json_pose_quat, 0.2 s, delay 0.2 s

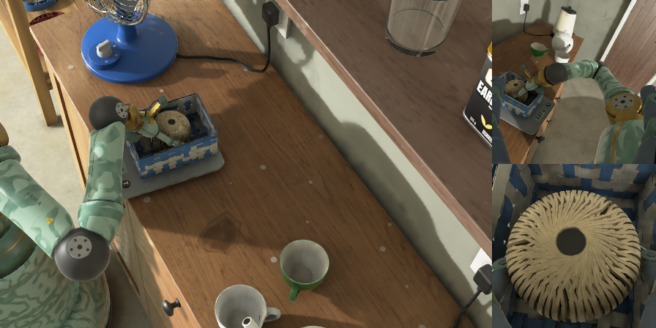R 404 -212 872, 67 5 -74, 7 -100 0, 65, tips 0 -38 97, 0 37 97. L 234 53 1193, 18 -97 -15, -94 -21 26, 83, tips 0 50 96, 0 -49 97. Camera 70 -1028 2046, 30 48 -83, 87 -50 2
{"right": {"position": [0.404, -0.212, 0.872], "rotation": [0.012, -0.932, -0.033, -0.360], "gripper": 0.065, "thumb": [0.000, -0.038, 0.097], "index": [0.000, 0.037, 0.097]}, "left": {"position": [0.234, 0.053, 1.193], "rotation": [0.481, 0.641, -0.403, 0.442], "gripper": 0.083, "thumb": [0.000, 0.050, 0.096], "index": [0.000, -0.049, 0.097]}}

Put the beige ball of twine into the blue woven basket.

{"right": {"position": [0.404, -0.212, 0.871], "gripper": 0.066, "thumb": [0.000, -0.040, 0.097], "index": [0.000, 0.040, 0.097]}, "left": {"position": [0.235, 0.054, 1.193]}}
